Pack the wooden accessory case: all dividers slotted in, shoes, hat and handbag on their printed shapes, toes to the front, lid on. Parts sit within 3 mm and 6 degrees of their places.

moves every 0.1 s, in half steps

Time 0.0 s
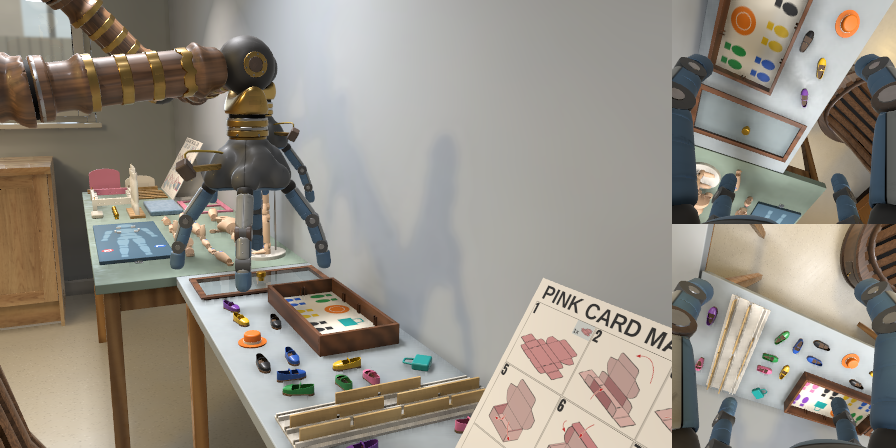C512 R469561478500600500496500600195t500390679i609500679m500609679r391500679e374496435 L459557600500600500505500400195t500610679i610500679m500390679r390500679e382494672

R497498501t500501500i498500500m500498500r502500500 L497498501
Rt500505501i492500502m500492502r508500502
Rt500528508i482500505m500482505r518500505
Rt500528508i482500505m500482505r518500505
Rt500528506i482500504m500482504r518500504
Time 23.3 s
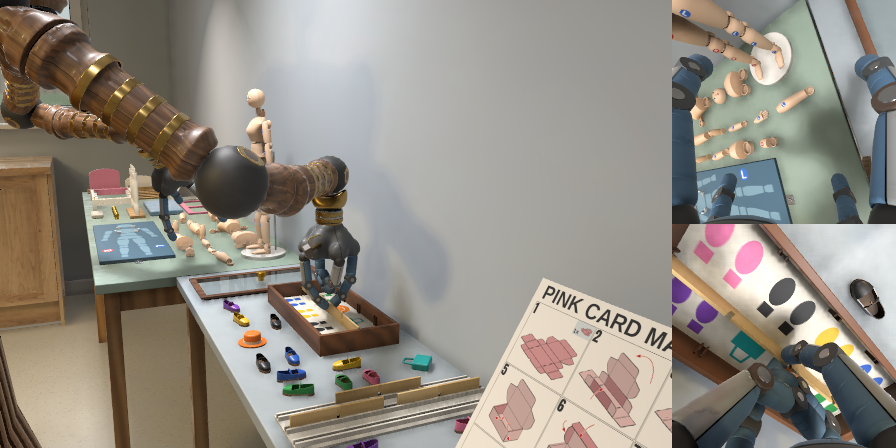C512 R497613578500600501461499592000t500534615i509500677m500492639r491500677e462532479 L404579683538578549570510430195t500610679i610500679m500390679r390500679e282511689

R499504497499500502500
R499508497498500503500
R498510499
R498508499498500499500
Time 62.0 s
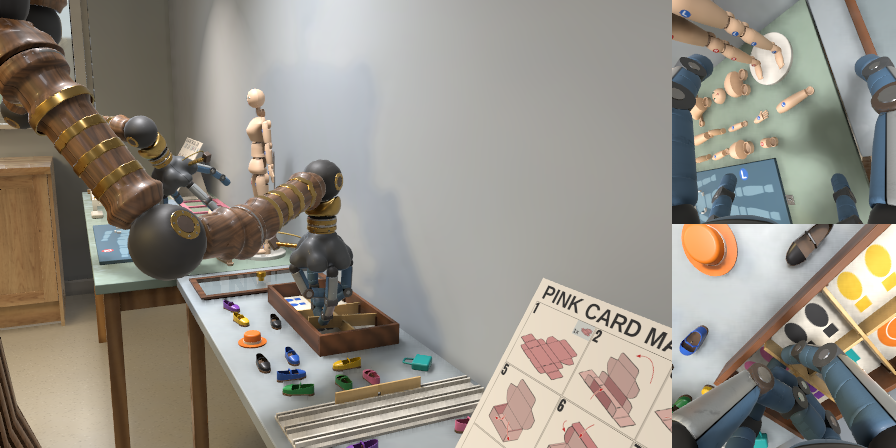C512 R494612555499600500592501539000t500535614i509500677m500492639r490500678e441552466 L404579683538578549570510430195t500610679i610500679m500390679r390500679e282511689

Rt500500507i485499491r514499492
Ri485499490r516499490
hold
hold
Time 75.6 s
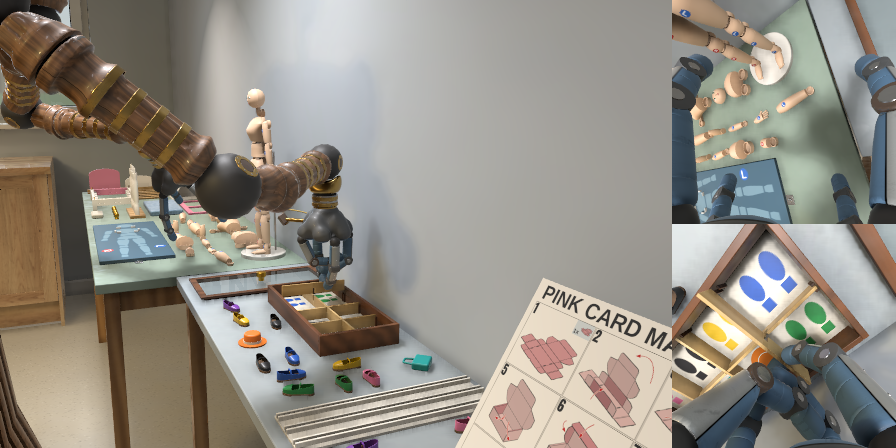C512 R495609602501600501592499539000t500534614i509500677m500492639r491500677e456537504 L404579683538578549570510430195t500610679i610500679m500390679r390500679e282511689

R499506497
R499504497
R499504497
hold
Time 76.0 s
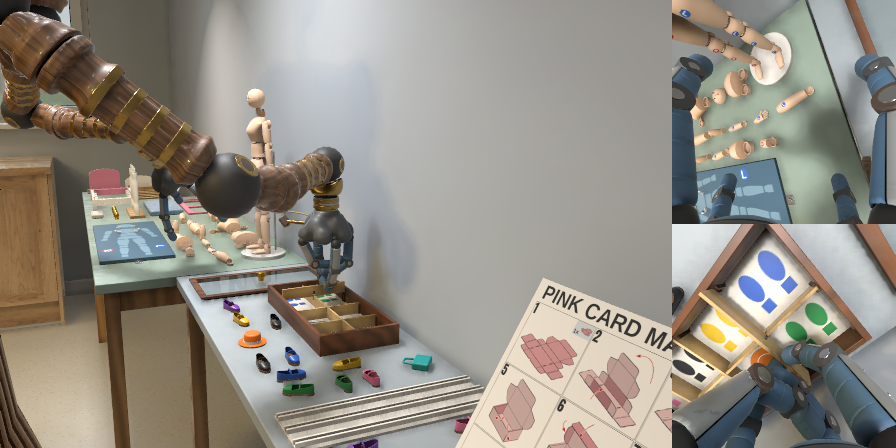C512 R495610602500600500592500539000t500534614i509500677m500492640r491500677e456537505 L404579683538578549570510430195t500610679i610500679m500390679r390500679e282511689

hold
hold
R497498498501500498500
hold
R498500496501500498500
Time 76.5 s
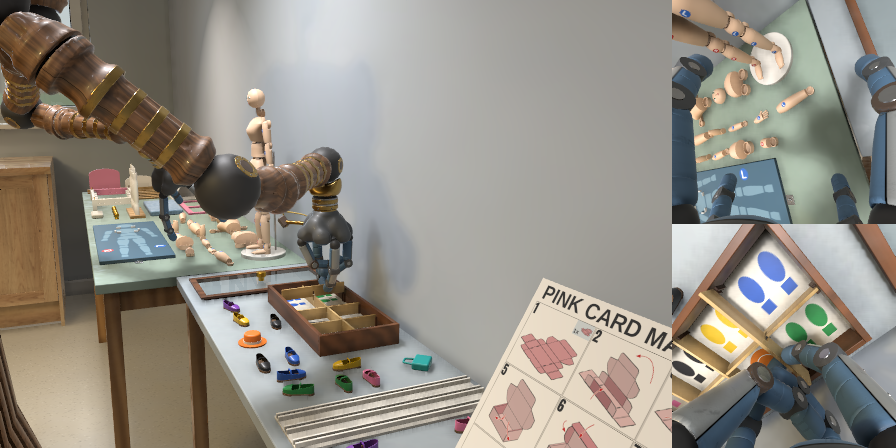C512 R495610602501600501592499539000t500534614i509500677m500492639r491500677e456538505 L404579683538578549570510430195t500610679i610500679m500390679r390500679e282511689

R500500496
R500500496
R500498496
R500500496
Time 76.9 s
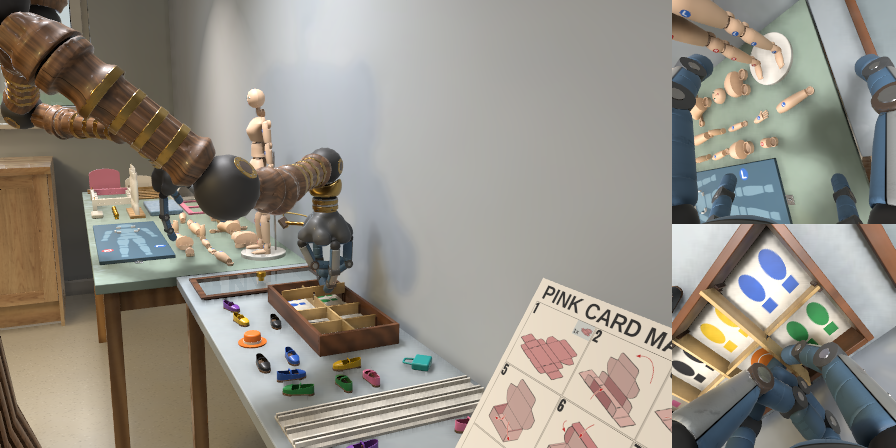C512 R495611602501600501592499539000t500534614i509500677m500492640r491500677e456538504 L404579683538578549570510430195t500610679i610500679m500390679r390500679e282511689

R500500496499500502500
R499500497
R498500499501500503500
R498502499501500503500
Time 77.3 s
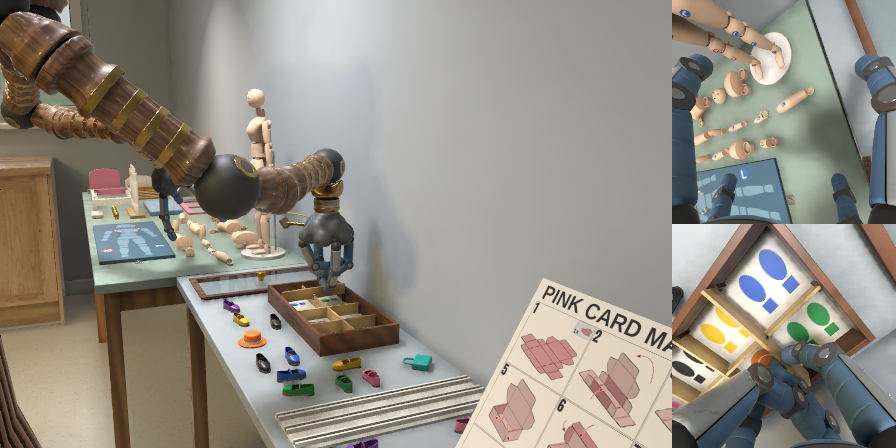C512 R495611602499600501592500539000t500534614i509500677m500492640r491500677e456538505 L404579683538578549570510430195t500610679i610500679m500390679r390500679e282511689

hold
R497500501
hold
R497498501
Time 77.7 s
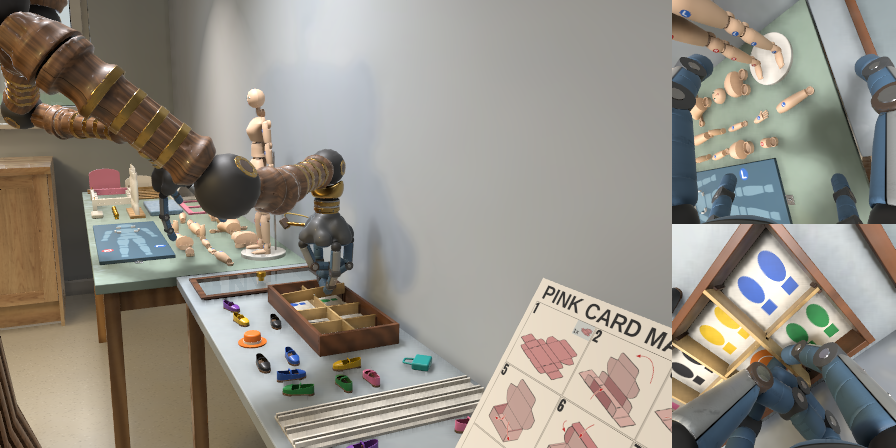C512 R495611602499600500592501539000t500534614i509500677m500492639r491500677e456538505 L404579683538578549570510430195t500610679i610500679m500390679r390500679e282511689

R497500501
hold
hold
R499498497
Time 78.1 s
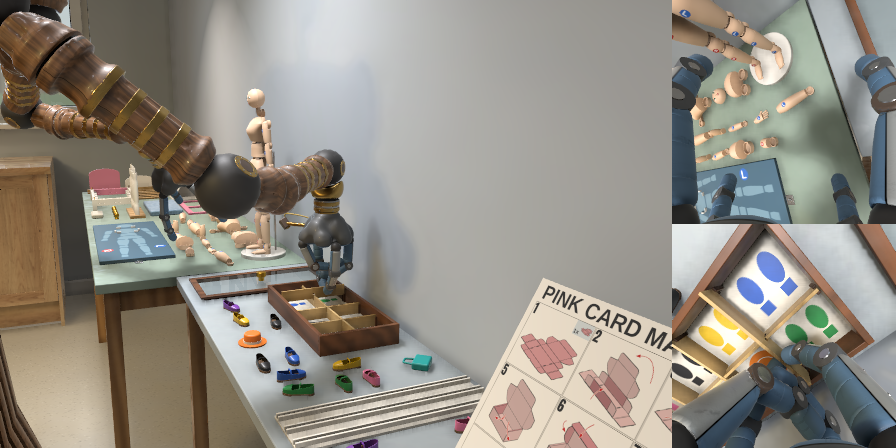C512 R495612602499600500592501539000t500534614i509500677m500492640r491500677e456538506 L404579683538578549570510430195t500610679i610500679m500390679r390500679e282511689

R500498496499500502500
hold
R500498496
hold
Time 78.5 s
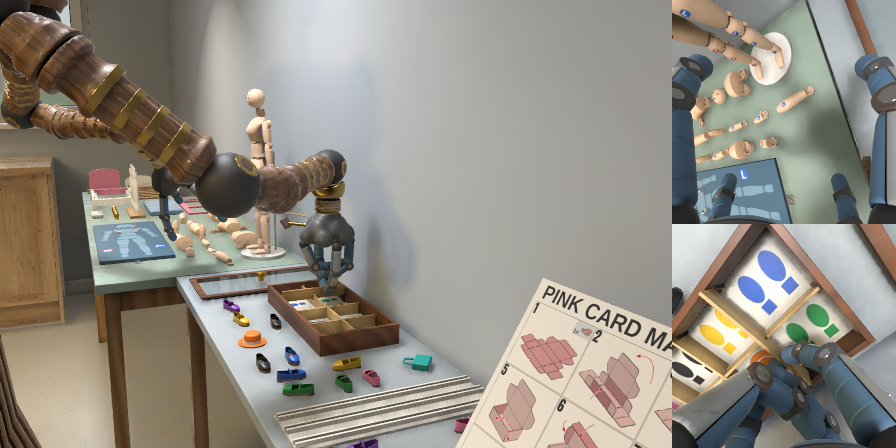C512 R495612602498600500592502539000t500534614i509500677m500492639r491500677e456537506 L404579683538578549570510430195t500610679i610500679m500390679r390500679e282511689

hold
R499502497
R499504497
R499504497499500502500
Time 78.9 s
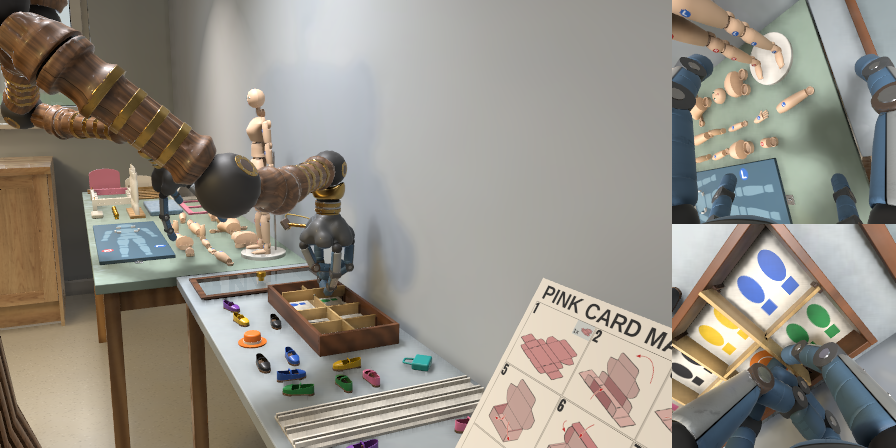C512 R495612602498600500592502539000t500534614i509500677m500492640r491500677e456537506 L404579683538578549570510430195t500610679i610500679m500390679r390500679e282511689

R500504496
R500504496
hold
R498502496
